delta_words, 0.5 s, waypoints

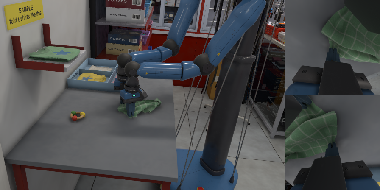R -62 609 1181, 0 100 0, -100 0 -4, 2. L -18 609 1055, -1 100 0, 87 1 50, 2. Base. Camera 1443, 3 43 90, 100 -7 0

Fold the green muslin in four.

R right 1 up 11 away 3 tipleft 1 close 2 L up 11 near 3 cw 1 close 2 B500500500
